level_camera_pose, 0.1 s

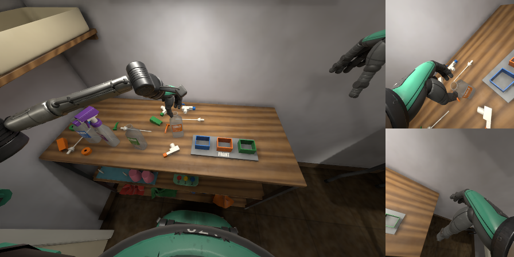R 396 188 309, 0 100 0, 28 0 96, 96, tips 15 -12 123, 21 106 124, 4 106 125, -13 107 122, -28 104 102. L -80 368 390, 1 100 0, -35 0 -94, 40, tips 15 -19 124, 23 -75 126, 6 -75 126, -10 -40 66, -21 -39 60. Base. Camera 543, -1 78 62, 100 1 0
R599547327500600500528500596096t500500500i500500500m500500500r500500500l500500500 L480592347501600500465500406040t500500500i500500500m500500500r500500500l500500500 B500500500

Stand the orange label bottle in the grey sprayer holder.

L480592347500600500465501406040l500499499
